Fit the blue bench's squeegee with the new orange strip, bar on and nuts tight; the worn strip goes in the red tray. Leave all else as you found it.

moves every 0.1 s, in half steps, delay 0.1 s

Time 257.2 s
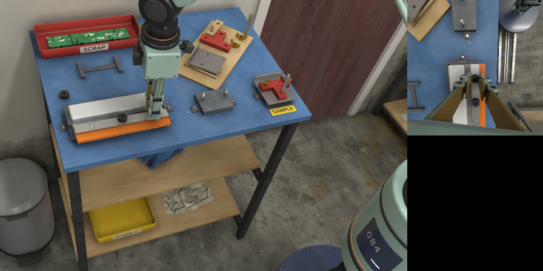C549 R501729459500600499508499400023e572554431

R500500500502544499500
R500500500502522499500
R500500500502500499500
R500500500500480500500
R500500500500458500500
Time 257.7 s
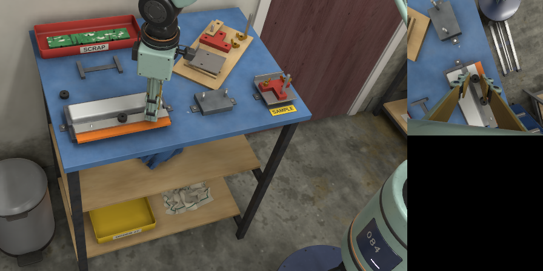C549 R501729458500600500493500400034e572554431

R500500500500440500500
R500500500500426500500
R500500500500420500500
R500500500500418500500
R500500500500418500500
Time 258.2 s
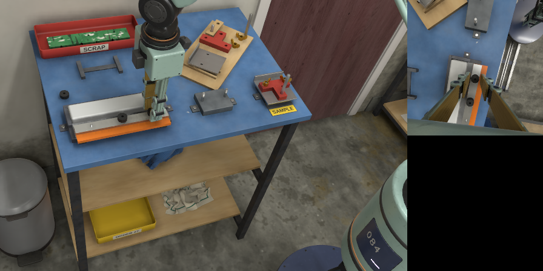C549 R501729458500600500556500417034e572554431

R500500500500418500500
R500500500500418500500
R500500500500418500500
R500500500500422500500
R500500500500430500480
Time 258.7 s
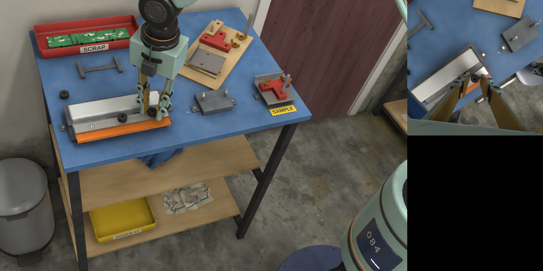C549 R501729459500600500597500477034e572554431

R500500500500446500500
R500500500500466500500
R500500500500484500500
hold
hold
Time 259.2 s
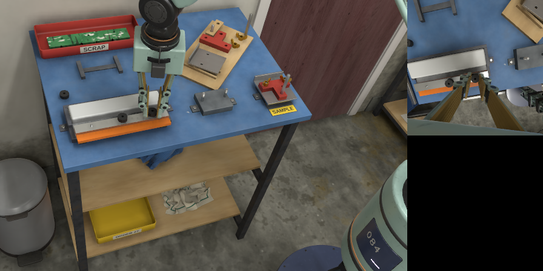C549 R500729459500600500600500505023e572554431

R500500500500508500500
R500500500500520500500
R500500500500540500500
R500500500500558500500
R500500500500572500500
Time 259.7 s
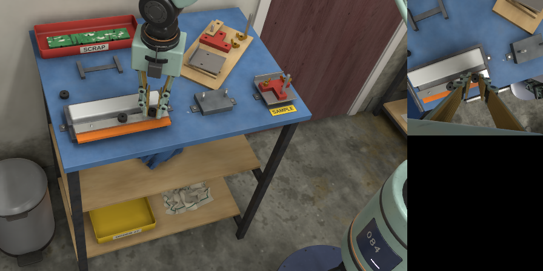C549 R500729459500600500598500479023e572554431

R500500500500580500500
R500500500500584500500
R502500499500584500500
R502500499500578500500
R502500499500570500500
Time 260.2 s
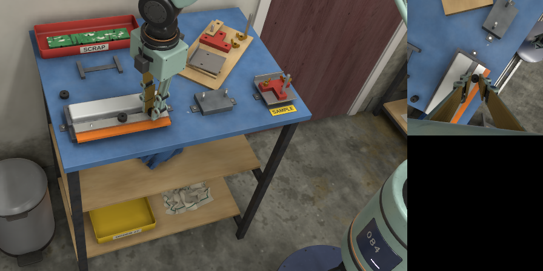C549 R500729459500600500560500420023e572554431

R502500499500552500500
R502500499500534500500
hold
hold
hold
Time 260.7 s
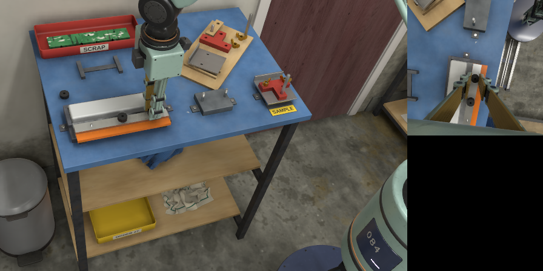C549 R500729459500600500539500408023e572554431

R502500499500506500511
hold
hold
R500500500
hold
hold
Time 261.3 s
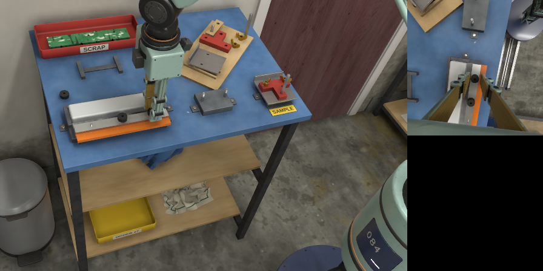C549 R501729459500600500537500407034e572554431

hold
hold
R500488500500494500500
R498476501500486500500
R492464501500478500500
R478464505500468500500
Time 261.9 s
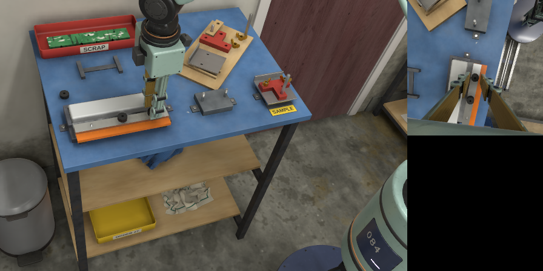C549 R500725459500600500545500411034e574552430

R456474513500456500500
R434490518499444498500
R418502523499434498500
R414504523500428500500
R414502523499426503500
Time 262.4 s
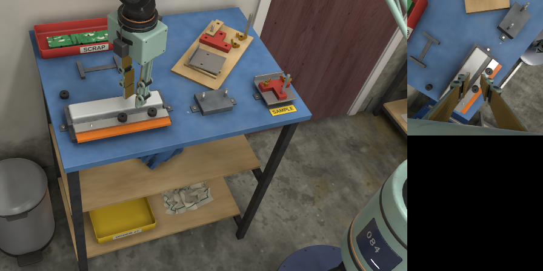C549 R483721463501600500584499445034e566560432

R418502523500424504500
R420502522500424504500
R422502522502424504500
R420504522502424504500
R420502522502424504500
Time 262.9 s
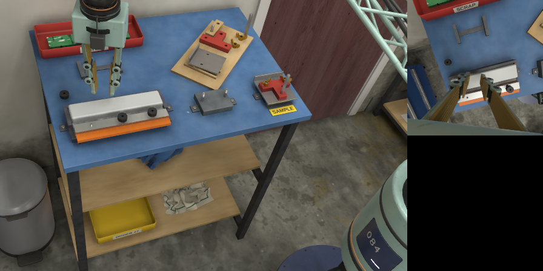C549 R462721469502600499599499512034e555574435

R416500522500424504500
R416504522500426504500
R418514521502430504500
R426524520502436504500
R448542512502448504500
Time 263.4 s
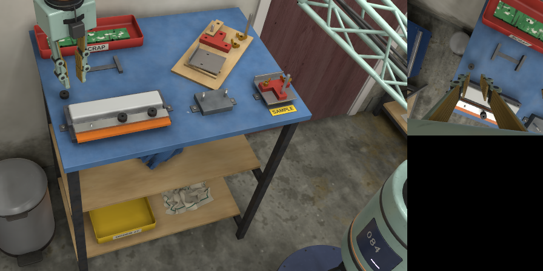C549 R442723475502600499571499570034e543594439

R473552508500460504500
R490544502500476504500
R496526502502488504500
hold
hold
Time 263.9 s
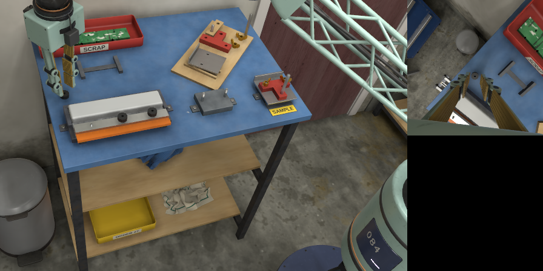C549 R438732476501600500555500584034e540601440

hold
hold
hold
R500512500500492500500
R500522500500482500500
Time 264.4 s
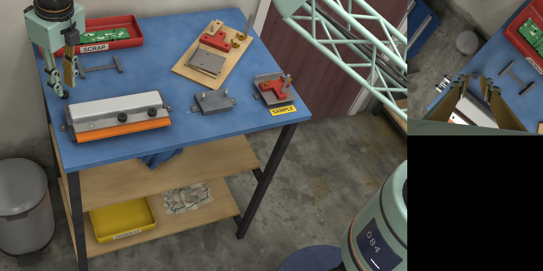C549 R438732476500600500553500585034e540601440

R500530500500472500500
R500528500500466500500
R499522498500472500500
R499514498500482500485
R500506500
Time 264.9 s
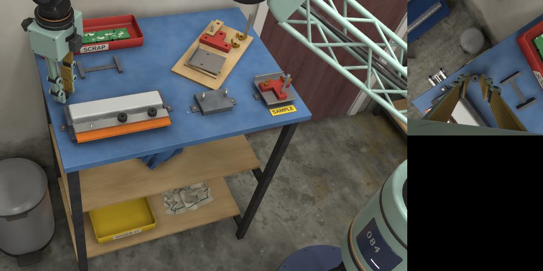C549 R438739475501600500532500595034e538604440

hold
hold
hold
hold
R500500500500500500494
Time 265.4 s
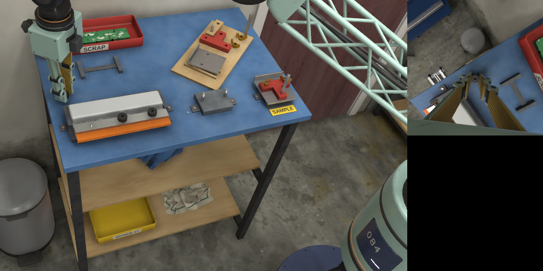C549 R438739476500600500531500595024e538604440

hold
hold
R500492500500492500500
R500482500500482500500
R500466500500466500500
R500456500500452500500
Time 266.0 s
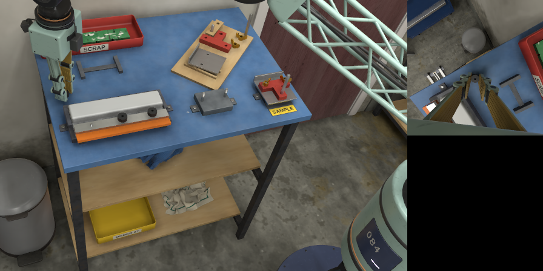C549 R438736476500600500522500597023e539602440

R499448498500438500500
R503446497499428498500
R507452490499424498500
R512458484499424498500
R518464477500424500500
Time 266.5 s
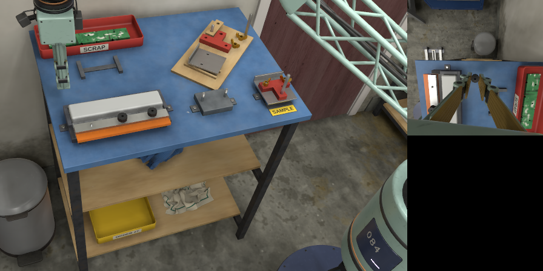C549 R439724474500600500462500592023e543594438

R523472472500424500500
R526482469499426498500
R525488467499426498500
R527492466499424498500
R527494466499424498500
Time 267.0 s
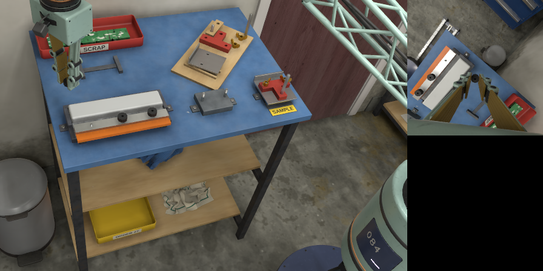C549 R445718467500600500411500546023e548583433

R527496466499424498500
R526500464499424498500
R528500464499424498500
R528498464499424498500
R529500463499424498500
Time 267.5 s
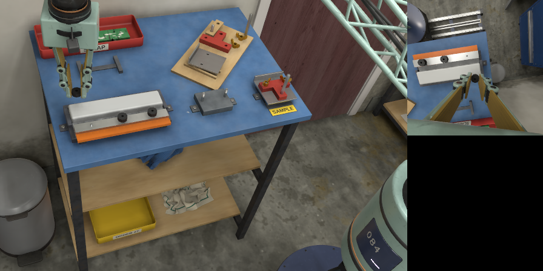C549 R452718457500600500402500478023e552575427

R531498462499424498500
R534498459499424498500
R533500457499428498500
R530500460499440498500
R525500467499452498500
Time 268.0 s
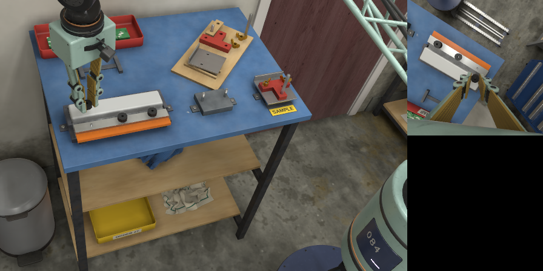C549 R460717447499600501438500422023e557567421

R516498477499468498500
R510500487499484498500
R505502496499494498500
hold
hold
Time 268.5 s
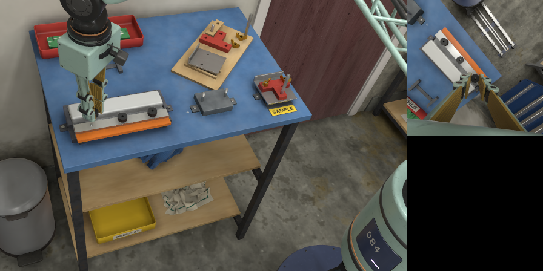C549 R464717442500600501455501410023e558565419

R500500500
hold
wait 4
R498506501
R495514502
R492526506
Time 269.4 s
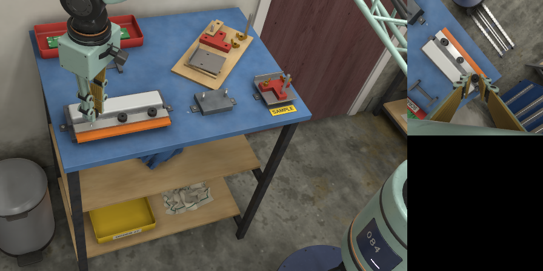C549 R463718442500600501455500411023e557566420

R490534507
R492534506
R495528502
R500520500501498502500
R500514500
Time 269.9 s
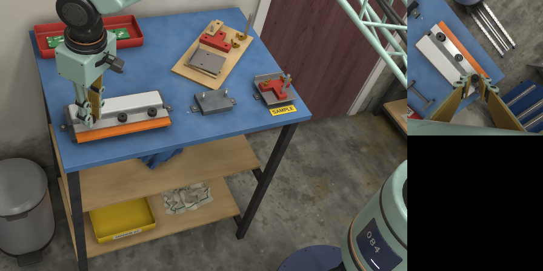C549 R461726444500600500455500411023e553571421

R500508500
R500506500
R500504500
hold
hold
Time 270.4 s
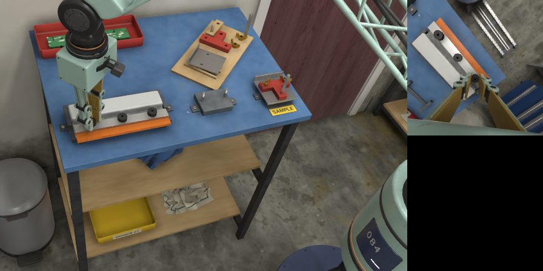C549 R462728444500600500456500410023e553572421

R500502500500508500500
R500502500500520500500
R500502500500538500500
R500502500500558500500
R500502500500572500500
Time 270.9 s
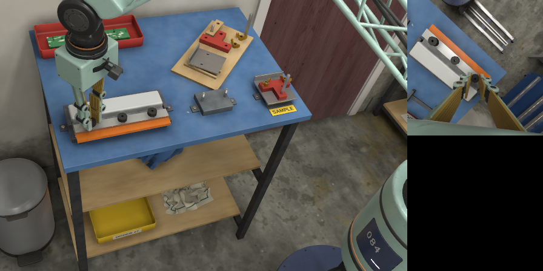C549 R462728444500600501434500425023e553572421

R500502500500580500500
R500502500500584500500
R500502500500584500500
R500502500500584500500
R500502500501584502500
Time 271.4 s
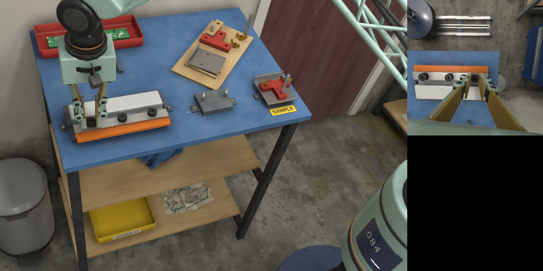C549 R462728444500600500400500491023e553572421

R500502500500584500500
R500502500500582500500
R500502500501584502500
R500502500501584502500
R500502500500584500500
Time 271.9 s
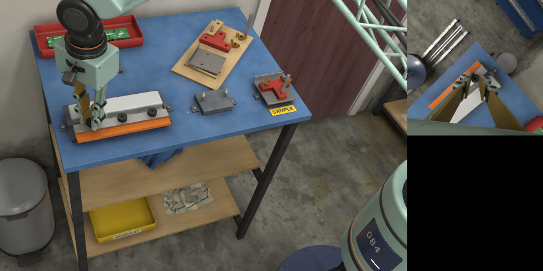C549 R462728444501600500422500563023e553572421

R500502500500584500500
R500502500501584502500
R500502500501582502500
R500502500500584500500
R500502500500584500500
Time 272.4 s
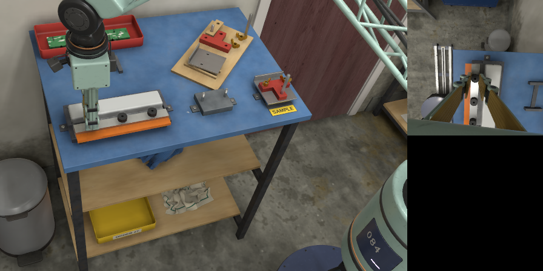C549 R462728444500600500488500599023e553572421

R500502500500584500500
R500502500500584500500
R500502500500584500500
R500502500500582500500
R500502500500582500500
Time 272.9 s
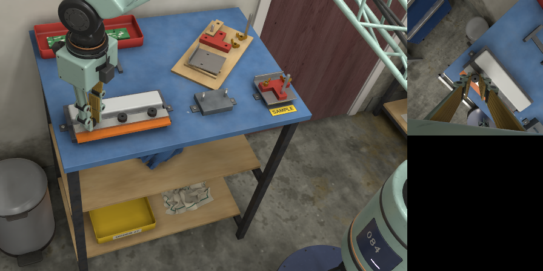C549 R462728444500600500560500580023e553572421

R500502500500584500500
R500502500500584500500
R500502500500584500500
R500502500500584500500
R500502500500584500500
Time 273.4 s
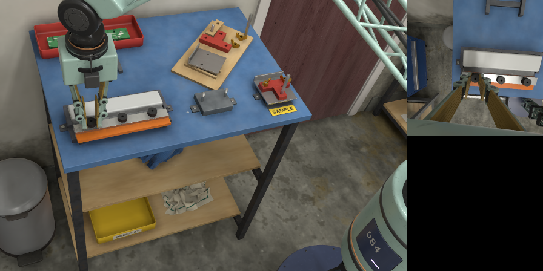C549 R462728444500600500599500515023e553572421

R500502500498582501500
R500502500498584501500
R500502500500584500500
R500502500500584500500
R500502500500584500500
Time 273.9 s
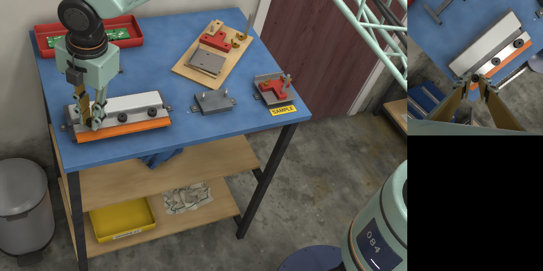C549 R462728444500600500582500442023e553572421

R500502500500584500500
R500502500500584500500
R500502500501580502500
R500502500500574500500
R500502500500564500510
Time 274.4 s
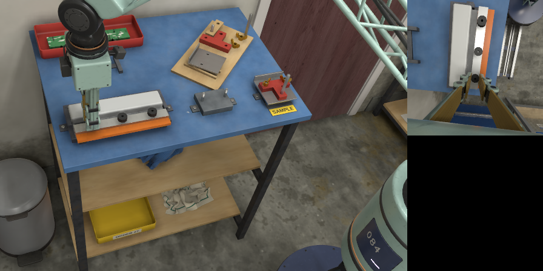C549 R462728444500600500521500402023e553572421

R500502500500544500500
R500502500500522500500
R500500500500500500500
R500498500500480500500
R500498500500458500500
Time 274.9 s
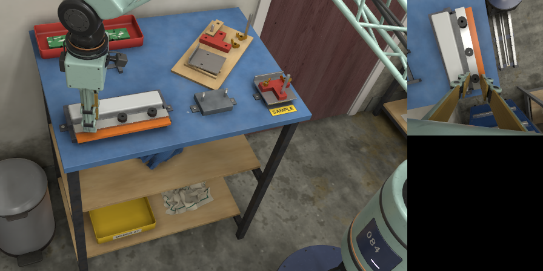C549 R462728444500600500506500400034e553572421

R498500501500440500500
R500500500500426500500
R500500500500418500500
R500500500500416500500
R500500500500416500500
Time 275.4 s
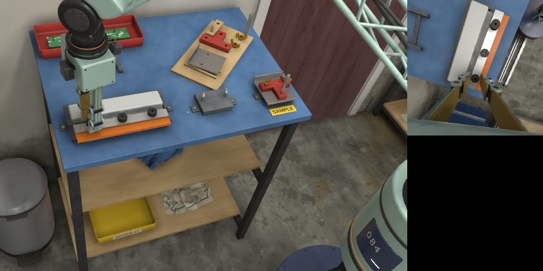C549 R462728444500600500567500425034e553572421

R500500500500416500500
R500500500500416500500
R500500500500418500500
R500500500500418500500
R500500500500416500500
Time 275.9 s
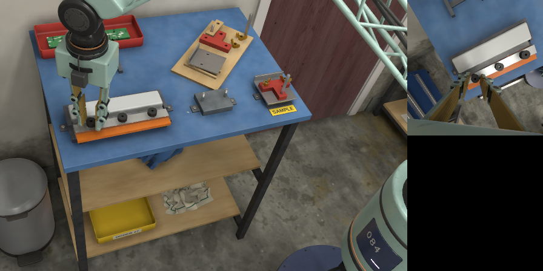C549 R462728444500600500600500492034e553572421

R500500500500416500500
R500500500500416500500
R500500500500418500500
R500500500500418500500
R500500500500416500500
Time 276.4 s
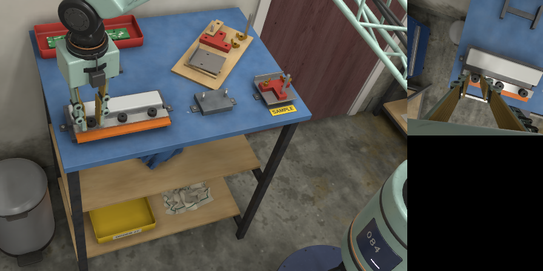C549 R462728444500600500577500564034e553572421

R500500500500416500500
R500500500500416500500
R500500500500418500500
R500500500502418499500
R500500500502416499500
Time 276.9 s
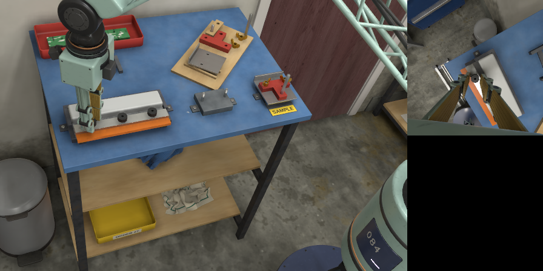C549 R462728444500600500511500599034e553572421

R500500500500416500500
R501500502500416500500
R500500500500418500500
R499498498500418500500
R498500501500416500500
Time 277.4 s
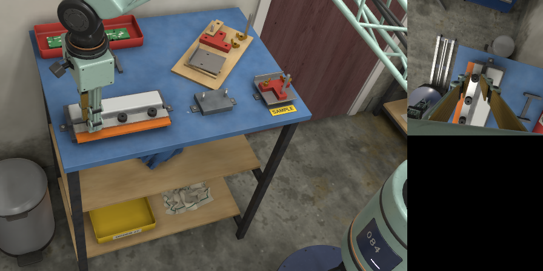C549 R462728443500600500439500579034e553572421

R500500500500416500500
R500500500500416500500
R500500500500416500500
R500500500500418500500
R500500500500418500500
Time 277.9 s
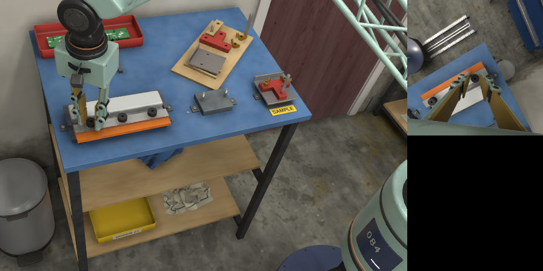C549 R462728444500600500401500514034e553572421

R500498500500416500500
R500500500500416500500
R500500500500418500500
R500500500500418500500
R500500500500420500500
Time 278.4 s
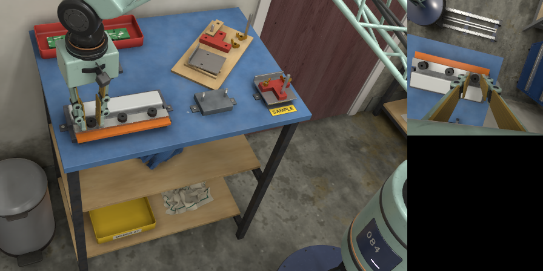C549 R462728444500600500419500441034e553572421

R500500500500426500500
R501500502500440500485
R501500502500460500500
R500500500500480500500
hold
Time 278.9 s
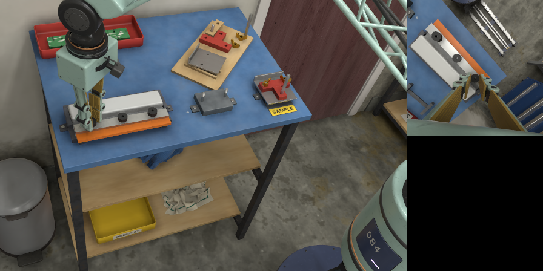C549 R462728444500600500455500411025e553572421

R500500500500498500500
R500500500500500500493
R500500500500500500504
hold
hold
R500500500500508500500
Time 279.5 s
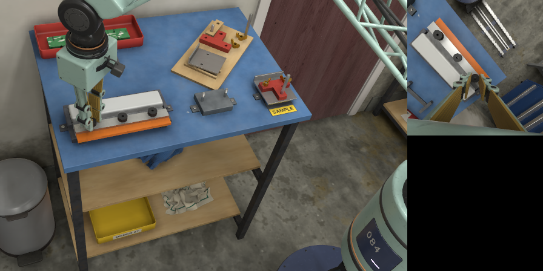C549 R462728444500600500455500411024e553572421

R500500500500520500500
R500500500500538500500
R500500500500556500500
R500500500500572500500
R499500498500580500500
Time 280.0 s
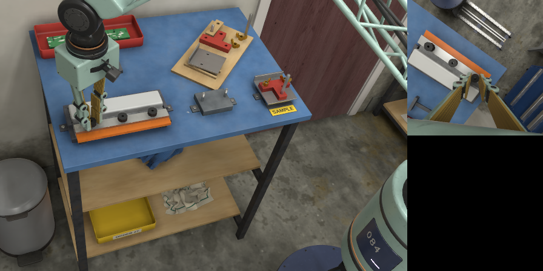C549 R462728444500600500424500435024e553572421

R499500498500584500500
R499500498500584500500
R500500500500584500500
R500500500500582500500
R500500500500582500500
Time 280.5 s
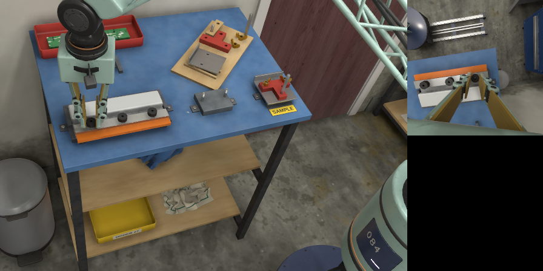C549 R462728444500600500400500507024e553572421

R500500500500584500500
R500500500500584500500
R500500500500584500500
R500500500500584500500
R500500500500584500500
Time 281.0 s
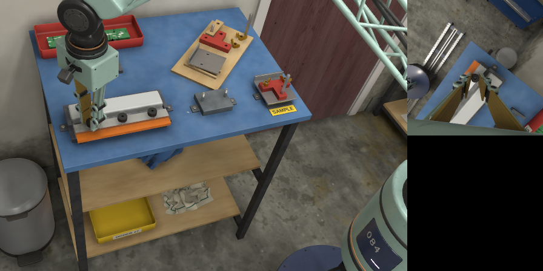C549 R462728444500600500433500574024e553572421

R498500501500582500500
R498500501500582500500
R500500500500584500500
R500500500500584500500
R500500500500584500500
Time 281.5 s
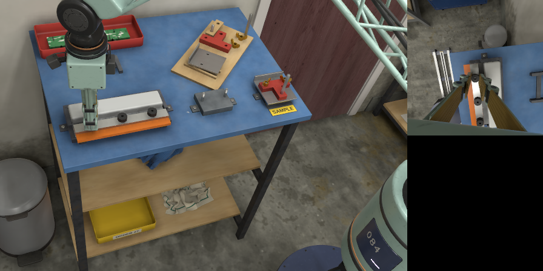C549 R462728444501600500503500600024e553572421

R500500500500584500500
R500500500500584500500
R500500500501584502500
R500500500501584502500
R500500500500582500500
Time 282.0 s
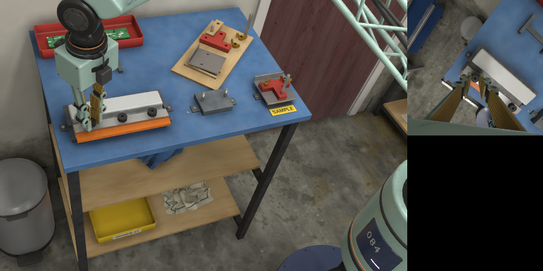C549 R462728444500600500572500569024e553572421

R500500500500582500500
R500500500500584500500
R500500500500584500500
R501500502500584500500
R501500502500584500500
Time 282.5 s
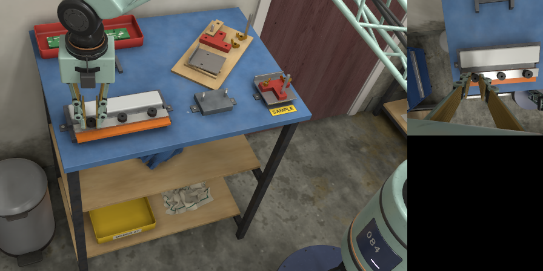C549 R462728443500600500600500500024e553572421

R500500500500584500500
R500500500500584500500
R500500500500584500500
R501500502501582502500
R500500500501582502500
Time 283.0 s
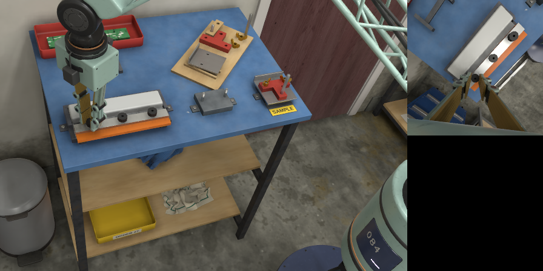C549 R462728444500600500572500430024e553572421

R500500500501584502500
R500500500501582502500
R500500500501574502500
R500500500501564502510
R500500500501544502509
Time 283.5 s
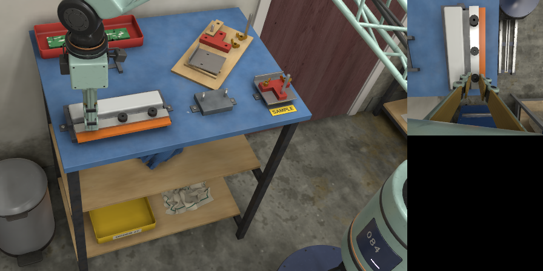C549 R462728444500600500510500400024e553572421

R500500500500522500500
R500500500500500500500
R500500500500480500500
R500500500500458500500
R500500500500438500500
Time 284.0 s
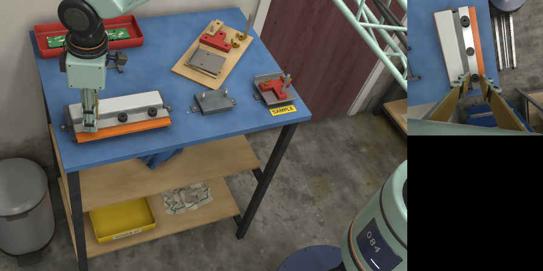C549 R462728444500600500515500401034e553572421

R500500500500426500500
R500500500501420502500
R500500500501416502500
R500500500500416500500
R500500500499416498500
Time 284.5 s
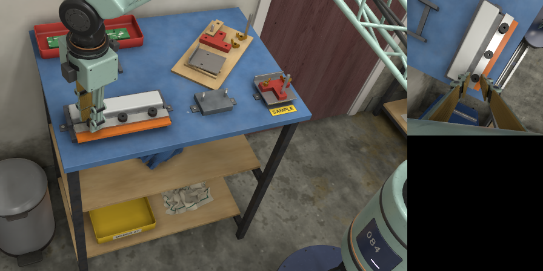C549 R462728444499600500577500436034e553572421

R500500500500416500500
R500500500500416500500
R500498500500418500500
R500500500500418500500
R500500500500416500500
